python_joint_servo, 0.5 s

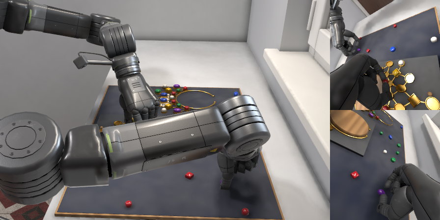R joints 86 22 -68 45 101 -73 -60, 662 -133 18, 0 0 -100, 23 97 0, 6, tips 18 32 107, 18 62 108, 6 43 74, -10 41 66, -22 39 59. L joints 76 34 -71 114 63 -67 19, 460 11 32, 0 0 -100, -53 85 0, 1, tips 18 -35 106, 18 -58 108, 7 -45 63, -10 -42 56, -22 -41 52. Torso joints 183. Base. Camera 556 -702 491, -3 88 -48, 100 4 1
right.servo_j([1.496, 0.378, -1.189, 0.790, 1.758, -1.267, -1.051])
right.gripper.move(0.006)
right.move_thumb(0.018, 0.032, 0.107)
right.move_index(0.018, 0.062, 0.108)
right.move_middle(0.006, 0.043, 0.074)
right.move_ring(-0.010, 0.041, 0.066)
right.move_little(-0.022, 0.039, 0.059)
left.servo_j([1.332, 0.589, -1.247, 1.985, 1.100, -1.163, 0.324])
left.gripper.move(0.001)
left.move_thumb(0.018, -0.035, 0.106)
left.move_index(0.018, -0.058, 0.108)
left.move_middle(0.007, -0.045, 0.063)
left.move_ring(-0.010, -0.042, 0.056)
left.move_little(-0.022, -0.041, 0.052)
torso.move(0.183)
base.move(0.000, 0.000, 0.000)

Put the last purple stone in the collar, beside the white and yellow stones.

right.servo_j([1.474, 0.383, -1.191, 0.808, 1.740, -1.227, -1.014])
right.move_index(0.017, 0.062, 0.108)
right.move_little(-0.021, 0.039, 0.059)
left.servo_j([1.309, 0.594, -1.257, 1.982, 1.078, -1.145, 0.318])
left.gripper.move(0.000)
left.move_thumb(0.019, -0.041, 0.103)
left.move_index(0.020, -0.052, 0.105)
left.move_ring(-0.011, -0.042, 0.056)
left.move_little(-0.021, -0.041, 0.052)
